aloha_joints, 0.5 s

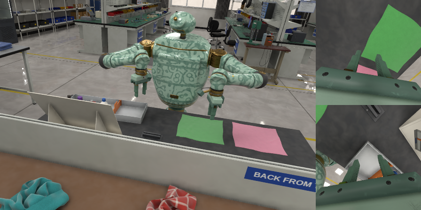R joints 86 38 -69 117 137 -136 64, 427 -153 999, 0 -1 -100, 89 -46 0, 50. L joints 86 53 -74 108 127 -121 23, 474 260 972, 0 -1 -100, -95 -31 0, 40. Torso joints 299. Base. Camera 1548 242 1531, -87 -22 -45, -28 96 7
[1.507, 0.931, -1.283, 1.892, 2.211, -2.115, 0.409, 0.36, 1.498, 0.667, -1.200, 2.040, 2.399, -2.366, 1.121, 0.45, 0.299, 0.000, 0.000, 0.000]

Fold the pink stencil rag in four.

[1.508, 0.930, -1.284, 1.893, 2.211, -2.115, 0.410, 0.36, 1.498, 0.668, -1.200, 2.041, 2.398, -2.366, 1.120, 0.45, 0.299, -0.022, 0.129, 0.062]
